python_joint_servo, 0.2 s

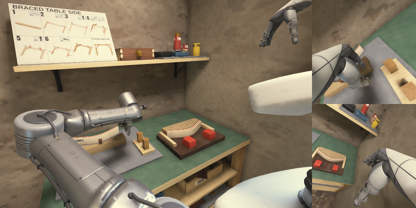R joints 137 79 -73 69 -80 112 -157, 469 -322 560, 0 0 -100, 100 0 0, 104, tips 9 -10 133, 25 112 135, 7 113 135, -11 113 131. L joints 93 70 -87 109 66 -72 83, 714 294 122, -1 0 -100, -95 -32 1, 17, tips 15 -28 134, 16 -74 135, 7 -47 80, -11 -44 71. Torso joints 592. Base. Camera -45 267 525, 93 -18 -32, -20 -98 -3
right.servo_j([2.392, 1.376, -1.279, 1.205, -1.402, 1.953, -2.735])
right.gripper.move(0.104)
right.move_thumb(0.009, -0.010, 0.133)
right.move_index(0.025, 0.112, 0.135)
right.move_middle(0.007, 0.113, 0.135)
right.move_ring(-0.011, 0.113, 0.131)
left.servo_j([1.622, 1.229, -1.525, 1.902, 1.148, -1.261, 1.454])
left.gripper.move(0.017)
left.move_thumb(0.015, -0.028, 0.134)
left.move_index(0.016, -0.074, 0.135)
left.move_middle(0.007, -0.047, 0.080)
left.move_ring(-0.011, -0.044, 0.071)
torso.move(0.592)
base.move(0.000, 0.000, 0.000)

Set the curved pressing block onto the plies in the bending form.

right.servo_j([2.394, 1.374, -1.279, 1.201, -1.404, 1.954, -2.737])
left.servo_j([1.598, 1.306, -1.528, 1.859, 1.164, -1.197, 1.347])
left.move_thumb(0.015, -0.027, 0.134)
left.move_middle(0.007, -0.048, 0.080)
left.move_ring(-0.011, -0.044, 0.070)
torso.move(0.591)
